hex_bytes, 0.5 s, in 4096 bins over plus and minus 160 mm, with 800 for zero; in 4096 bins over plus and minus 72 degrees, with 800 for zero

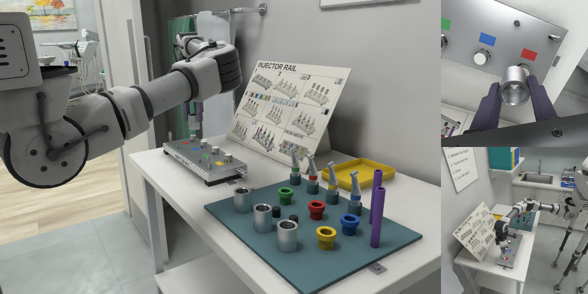R -97 259 1074, 0 100 -1, -89 1 46, 34. Base. Camera 370, -1 32 95, 100 5 0

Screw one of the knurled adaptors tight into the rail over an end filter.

7B188C8D08008027C0C6E800800800
